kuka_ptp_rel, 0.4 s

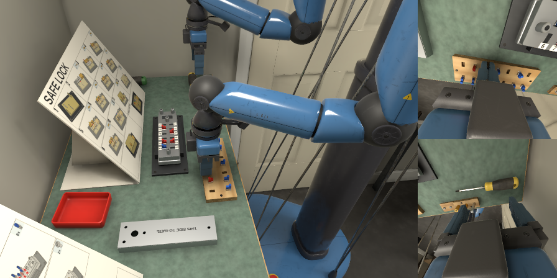R joints 24 -12 119 0 -107 -24, 329 -326 114, 0 0 -100, 0 -100 0, 94. L joints -26 -9 102 0 -93 26, 351 85 34, 0 0 -100, 0 -100 0, 5. Torso joints 828. Base. Camera 419 570 575, -11 -74 -67, -99 13 2

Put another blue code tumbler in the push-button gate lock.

R: PTP_REL {A1 0.04, A2 0.03, A3 -0.05, A4 0.01, A5 0.01, A6 -0.03}
L: PTP_REL {A1 -0.31, A2 0.91, A3 6.24, A4 -0.01, A5 -7.16, A6 0.29}
L: GRIP(0.2)
